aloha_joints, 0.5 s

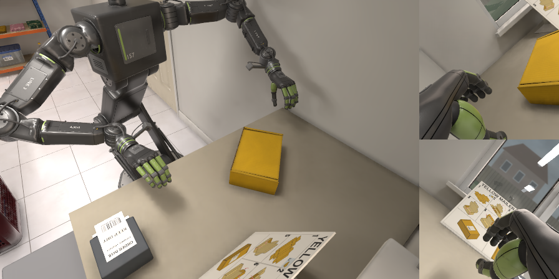R joints 20 65 -54 120 -36 -53 99, 507 -291 916, 69 -6 -72, 72 -3 70, 30, tips 15 24 125, 21 69 126, 4 70 126, -13 70 122, -27 72 109. L joints 98 55 -125 84 -12 3 108, 623 273 943, 35 -21 -91, -80 45 -41, 66, tips 15 -6 124, 21 -87 125, 4 -88 125, -13 -88 122, -27 -90 109. Torso joints 441. Base. Camera 872 -531 1460, -46 58 -67, 79 62 0
[1.702, 0.962, -2.176, 1.474, -0.204, 0.058, 1.890, 0.69, 0.015, -0.006, 0.124, 0.021, -0.087, 0.125, 0.004, -0.088, 0.125, -0.013, -0.088, 0.122, -0.027, -0.090, 0.109, 0.349, 1.134, -0.947, 2.093, -0.631, -0.926, 1.723, 0.31, 0.015, 0.024, 0.125, 0.021, 0.069, 0.126, 0.004, 0.070, 0.126, -0.013, 0.070, 0.122, -0.027, 0.072, 0.109, 0.441, 0.000, 0.000, 0.000]

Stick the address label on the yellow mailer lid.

[1.702, 0.960, -2.177, 1.472, -0.203, 0.059, 1.891, 0.69, 0.015, -0.006, 0.124, 0.021, -0.087, 0.125, 0.004, -0.088, 0.125, -0.013, -0.088, 0.122, -0.027, -0.090, 0.109, 0.022, 1.341, -0.889, 2.016, -1.089, -1.136, 2.264, 0.31, 0.015, 0.025, 0.125, 0.021, 0.069, 0.126, 0.004, 0.070, 0.126, -0.013, 0.070, 0.122, -0.027, 0.072, 0.109, 0.441, 0.000, 0.000, 0.000]
